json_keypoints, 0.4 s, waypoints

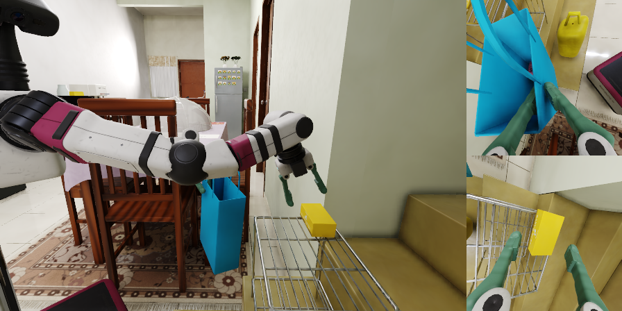R 568 -519 412, 37 -20 -90, 65 -64 41, 78. L 488 -173 337, -12 -57 -81, -95 31 -8, 2. Camera 51 -762 663, 68 69 -26, 71 -70 1
{"right": {"points": [523.0, -494.7, 520.4, 536.1, -487.7, 391.6, 599.9, -550.3, 432.1]}, "left": {"points": [502.2, -104.1, 434.8, 477.6, -169.5, 336.5, 498.7, -176.3, 338.3]}}

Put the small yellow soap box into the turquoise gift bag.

{"right": {"points": [523.0, -498.9, 520.4, 537.9, -496.9, 391.6, 599.7, -559.4, 435.2]}, "left": {"points": [502.0, -102.8, 435.5, 478.7, -169.7, 338.1, 497.6, -175.8, 339.9]}}
